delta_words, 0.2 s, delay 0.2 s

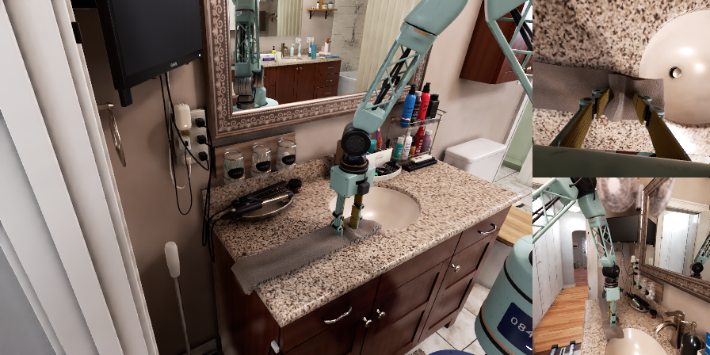R 295 686 887, 6 100 4, 85 -8 52, 61. Base. Camera 716, 1 49 87, 100 -2 0

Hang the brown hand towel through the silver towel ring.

R left 2 down 4 near 2 tipright 1 close 11 B500500500
